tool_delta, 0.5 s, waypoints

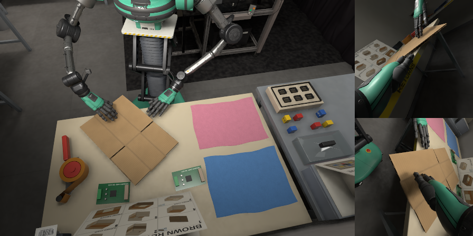R -421 886 571, -28 96 -8, 93 25 -28, 29, tips 56 104 74, 27 143 97, 5 152 101, -18 145 97, -39 119 90. L -94 957 630, -24 93 -28, 62 37 69, 30, tips 56 -104 74, 27 -143 96, 4 -154 102, -18 -145 97, -39 -121 88. Base. Camera 1711, 0 86 51, 100 0 0

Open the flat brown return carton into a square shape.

R500500500501500500501t500500500i501499500m500500501l499503496 L500492503500500500499t500501500i500500500m500503502r500500500l499498497 B500500500
